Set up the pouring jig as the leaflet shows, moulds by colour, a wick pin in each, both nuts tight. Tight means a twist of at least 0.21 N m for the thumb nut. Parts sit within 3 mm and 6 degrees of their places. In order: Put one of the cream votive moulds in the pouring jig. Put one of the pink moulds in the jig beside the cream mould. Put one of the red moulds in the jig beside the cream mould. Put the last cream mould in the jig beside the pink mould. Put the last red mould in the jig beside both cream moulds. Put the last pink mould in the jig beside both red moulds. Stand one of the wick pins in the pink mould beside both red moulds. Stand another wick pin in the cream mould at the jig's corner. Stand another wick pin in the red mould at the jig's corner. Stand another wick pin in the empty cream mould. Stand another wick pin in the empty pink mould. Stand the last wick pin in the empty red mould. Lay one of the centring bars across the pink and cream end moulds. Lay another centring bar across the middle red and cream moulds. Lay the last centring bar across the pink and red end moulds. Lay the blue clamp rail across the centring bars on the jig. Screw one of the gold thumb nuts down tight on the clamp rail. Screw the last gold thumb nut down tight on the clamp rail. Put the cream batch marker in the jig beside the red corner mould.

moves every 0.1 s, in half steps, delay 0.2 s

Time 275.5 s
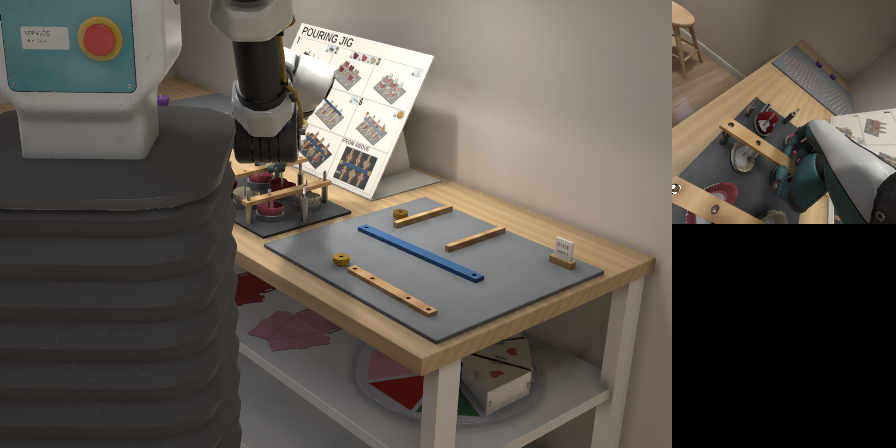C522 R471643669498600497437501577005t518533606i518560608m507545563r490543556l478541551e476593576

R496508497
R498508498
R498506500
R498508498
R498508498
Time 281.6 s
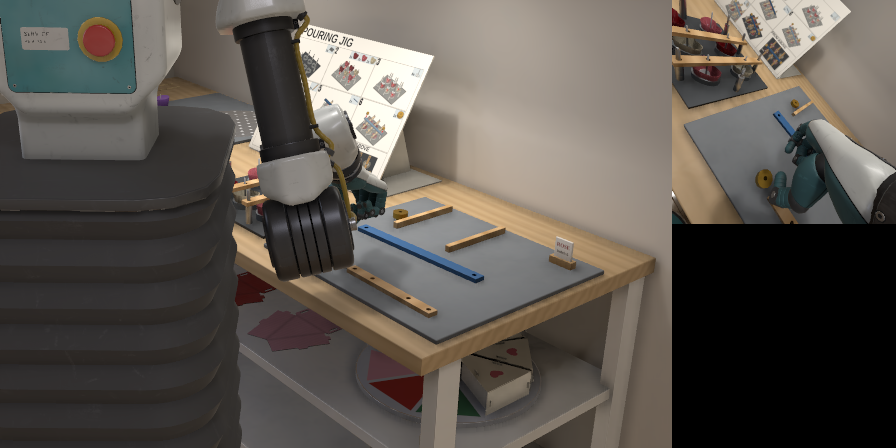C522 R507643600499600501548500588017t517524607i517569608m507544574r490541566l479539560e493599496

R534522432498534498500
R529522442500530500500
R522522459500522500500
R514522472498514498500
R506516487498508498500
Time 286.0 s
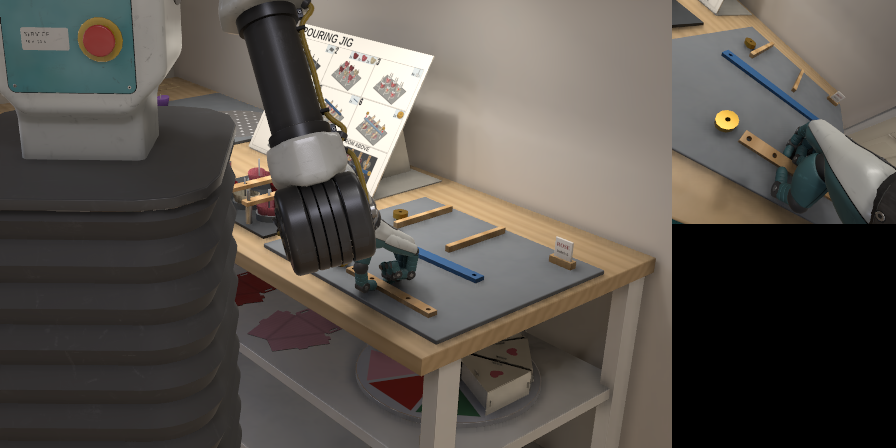C522 R520657576500600500580500560006t518531606i518560607m507544573r490541565l479539559e497591482

Rm500500497
Rm500500497r500500497
Rt501507497m500500497r500500497l500500498
hold
Rm500500497r500501497l500501498
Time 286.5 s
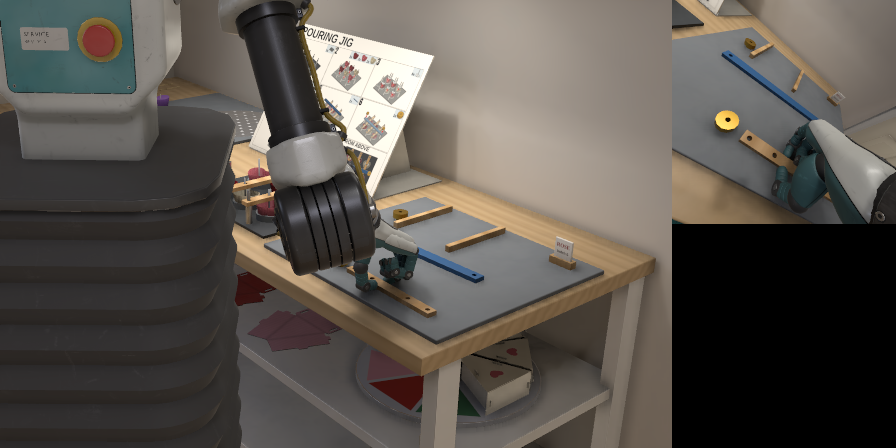C522 R520657576500600500580500560006t518532607i518560608m507544568r490541561l480539555e497591482

hold
Rm500500497
R498498502m500501498r499501499l500501499
R498494502
R498490502
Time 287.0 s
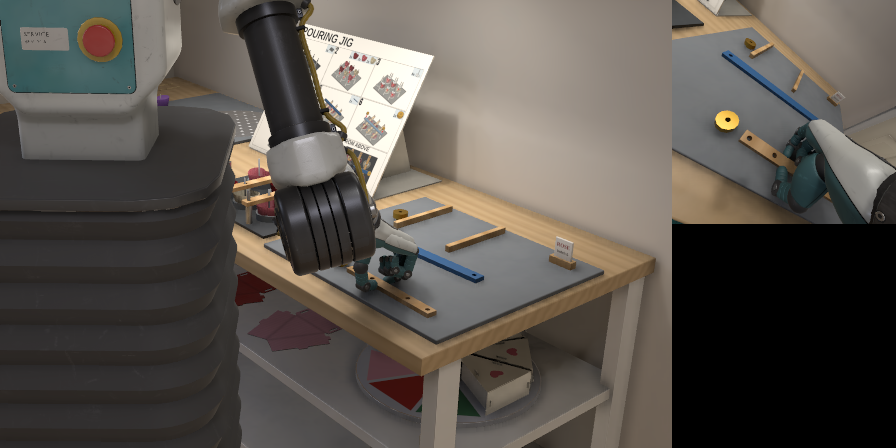C522 R520657576500600500580500560006t518532607i518560608m507544564r490541557l479540552e497591482

R498480502i502492495r500501499l500501499
R498470502500498500500
R497460518500494500500
R494456540500486500500
R488458571500476500500
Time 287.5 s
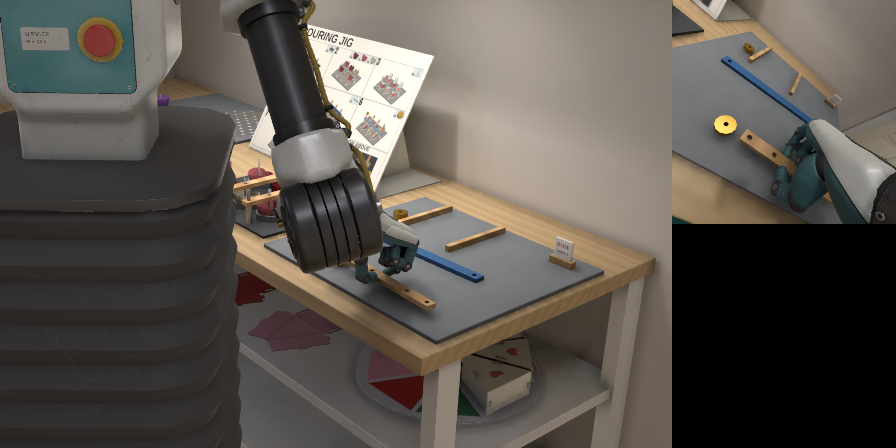C522 R520652576500600500579500561006t518532607i519560608m507545563r490543556l478542551e498589482

R480464596500468500500
R474470609500464500500
R470472611500460500500
R466472608500460500500
R463472604500460500500
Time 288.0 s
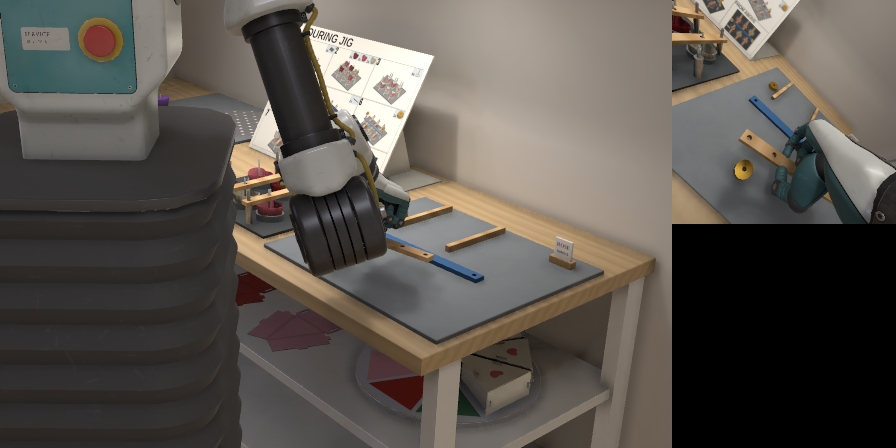C522 R516644594500600500564500576006t518532607i519560608m507545563r490543556l478542551e500596495

R459472603500460500500
R455474601500460500500
R451476598502460500500
R448476595502460500500
R444478593502460500500
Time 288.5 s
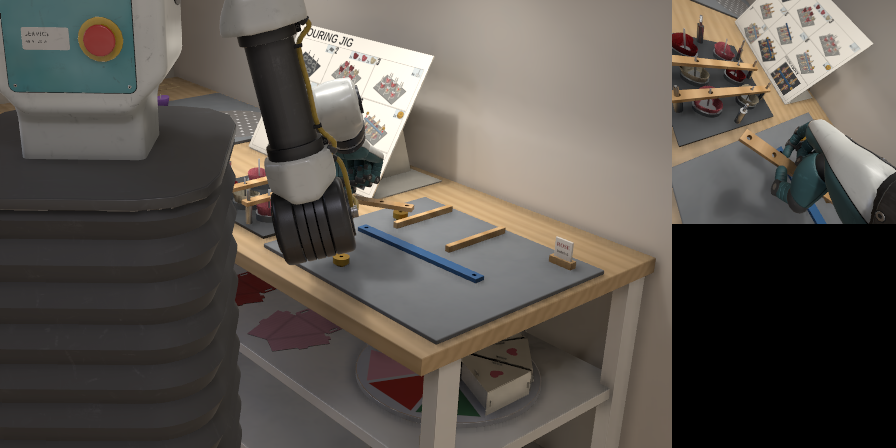C522 R507638621500600499534501594006t518532607i519560608m507545563r490543556l478542551e493605520

R440480590500460500500
R435486586500462500500
R431492583502462500500
R428496580502460500500
R426496578502460500500
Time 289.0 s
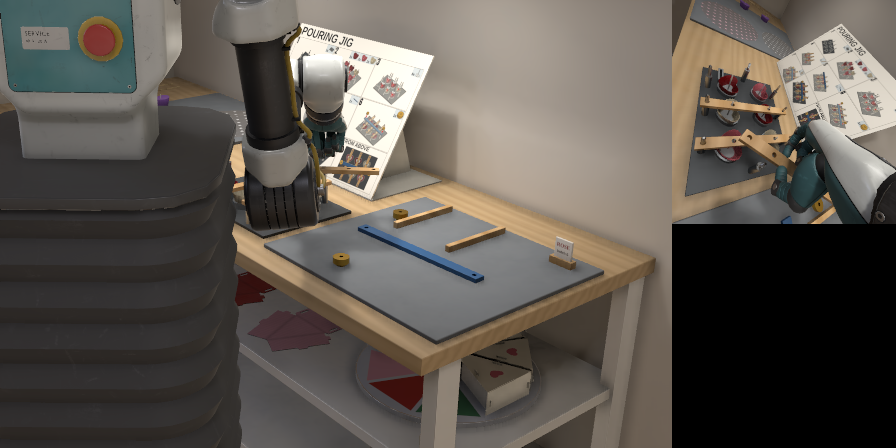C522 R491634647500600499495501600006t518532607i519560608m507545563r490543556l478542551e483606545

R420496575502460500500
R417496571502462500500
R413498568502462500500
R412500566502462500500
R417502557500466500500
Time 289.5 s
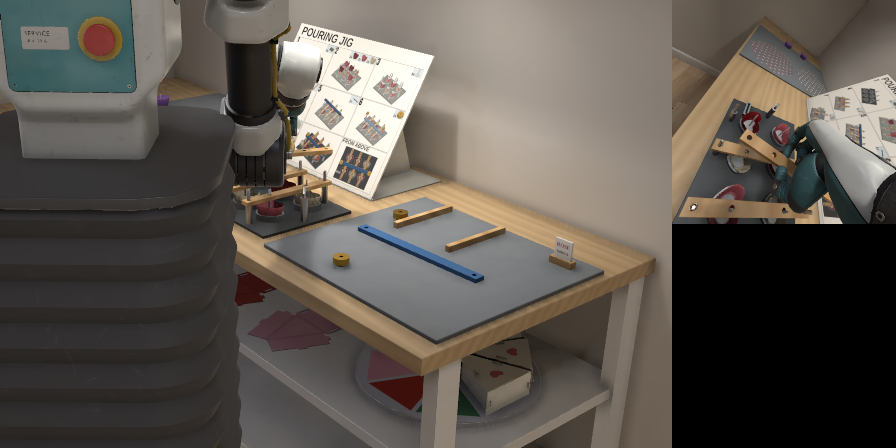C522 R471634667500600500461500592006t518532607i519560608m507545563r490543556l478542551e471599566

R427504546500470500500
R447514531502478500500
R467522515502488500500
R487518504
hold
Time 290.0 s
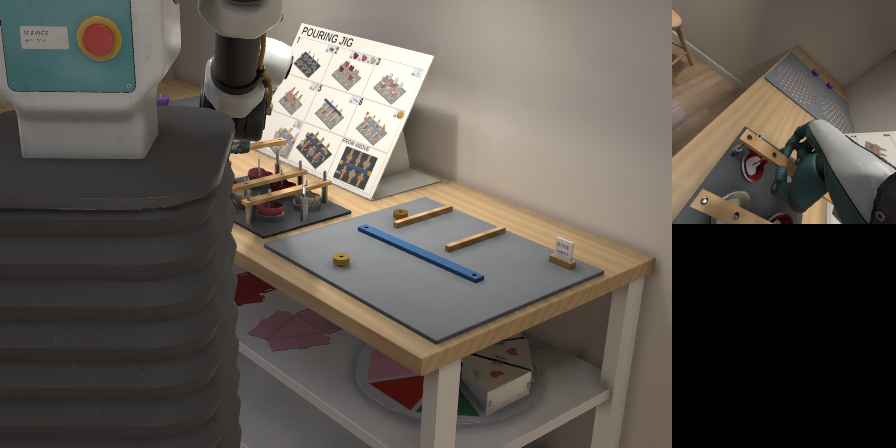C522 R453637679500600499438500579006t518532607i519560608m507545563r490543556l478542551e463587583

R498498498502500500500
hold
hold
hold
hold
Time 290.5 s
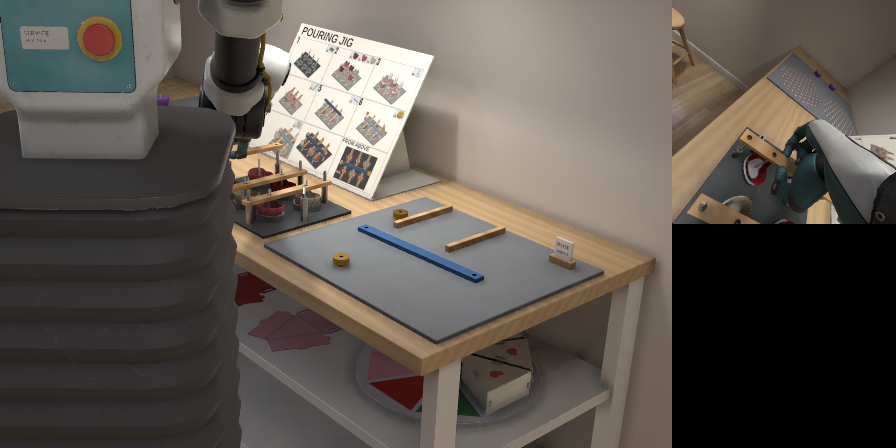C522 R452639680500600500438500578006t518532607i519560608m507545563r490543556l478542551e463586584

hold
R499496496
hold
R499496496
hold
R498496498
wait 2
R502500500502498498500
R502504502503496496500
R502506502
